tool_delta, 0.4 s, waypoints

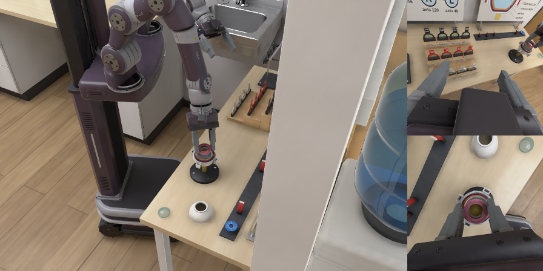R -3 931 950, 7 94 -33, -98 -1 -22, 44. L 67 819 1369, 46 54 -71, -79 -11 -60, 94. Base. Camera 1062, 0 68 73, 100 1 0

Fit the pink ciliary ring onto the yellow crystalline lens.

R497499508500500500497 L500500500499500501500 B500500500
